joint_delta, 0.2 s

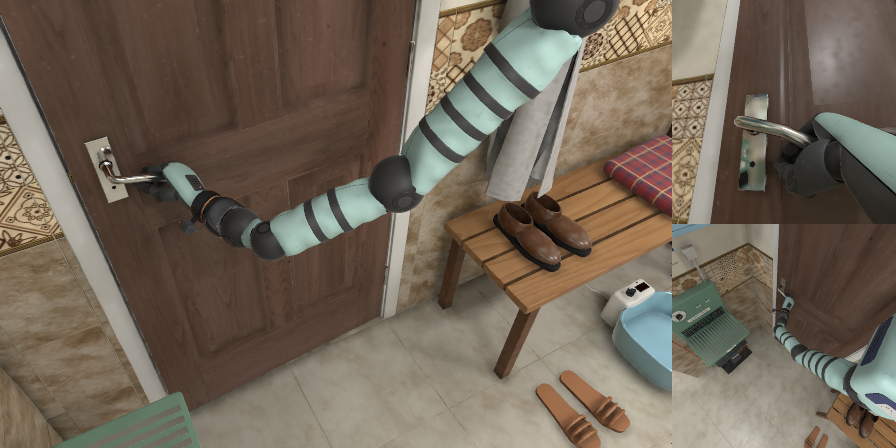R joints -68 30 44 46 18 46, 436 568 957, 63 67 -40, 66 -19 72, 0, tips 16 54 119, 21 58 125, 5 47 123, -11 50 122, -29 50 109. Torso joints 333. Base. Camera -457 656 1664, 60 -37 -71, -52 -86 1

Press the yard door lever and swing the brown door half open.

R489474546497486486501t502514491i499486494m500495498r500501500l499500500 B500500500
